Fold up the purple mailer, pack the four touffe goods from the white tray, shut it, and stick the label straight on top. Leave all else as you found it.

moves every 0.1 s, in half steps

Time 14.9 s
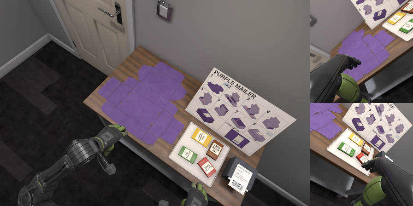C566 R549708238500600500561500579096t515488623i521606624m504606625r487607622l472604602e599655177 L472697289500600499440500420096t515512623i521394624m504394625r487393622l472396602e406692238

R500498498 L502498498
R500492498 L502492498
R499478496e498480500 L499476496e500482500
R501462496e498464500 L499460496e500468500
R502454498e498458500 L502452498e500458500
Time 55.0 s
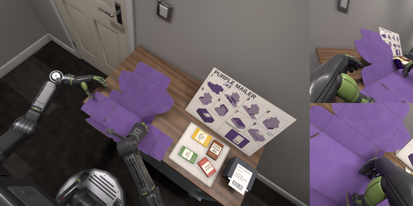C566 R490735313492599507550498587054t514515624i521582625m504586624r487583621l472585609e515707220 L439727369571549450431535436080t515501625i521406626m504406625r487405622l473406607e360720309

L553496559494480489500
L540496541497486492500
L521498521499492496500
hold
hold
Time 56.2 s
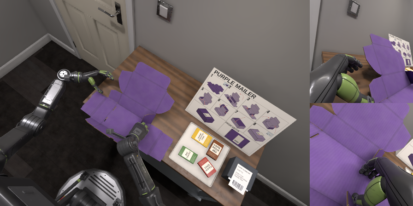C566 R490735313492599507550498587054t514515624i521582625m504586624r487583621l472585609e515707220 L447726377578544456439537430080t515501625i521406626m504406625r487405622l473406607e369716312

hold
R497512492
R499510496 L502498500500498500500
R502508500496498503500 L512502512498490500500
R504504501496496503500 L524508527498482500500
R505504505496492503500 L540512537498474500500
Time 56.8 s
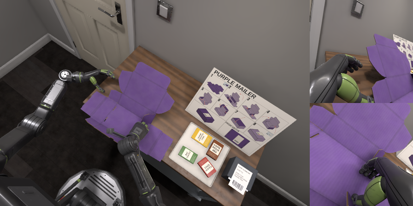C566 R491735313492599506548499588054t515513624i521582625m504583624r487583621l472585609e516707221 L450727380581544461444536425080t515501625i521406626m504406625r487405622l473406607e371716312

R507506507496488503500 L550514535496470501500
R505508507498490502500 L552506507496478503500
R505512503498494502500 L547492475500490502500
R502514500498496502500 L526480458502502500500
R502518500 L505472453500514500500
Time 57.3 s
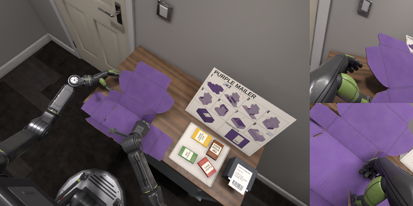C566 R492735315491599505541499591052t516512624i521581625m503577623r487583621l472585609e516706221 L461727380585544472455534417079t515500625i521406626m504406625r487405622l473406607e376720307

L496474448500520500500
R500518498 L496480444502522498500t500501499
L500492441502520498500
L505500439504518499500t501502499i501501500
L509508438504514499500
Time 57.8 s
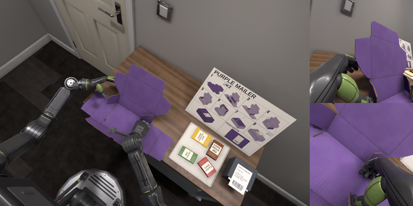C566 R492735315491599505541499591052t515511624i521580625m503576623r487583621l472585609e516706221 L460723366580544459443536426079t514500624i521405626m504406625r487405622l473406607e372724304

L511514440504508497500t502502500
L516520443502504498500
L523522448t502501500
L526518456500502500500i500500499
L525516462
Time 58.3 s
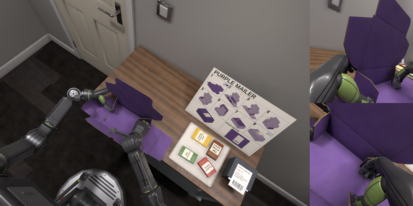C566 R492735315491599505541500591052t515511624i521580625m503576623r487583621l472585609e516706221 L464728350578544455439538431081t515502624i521406625m504406625r487405622l473406607e370730295

L520518473
L515520482t501500501
L512522486
L509524493t500499501i500500501
L506520497t500498500
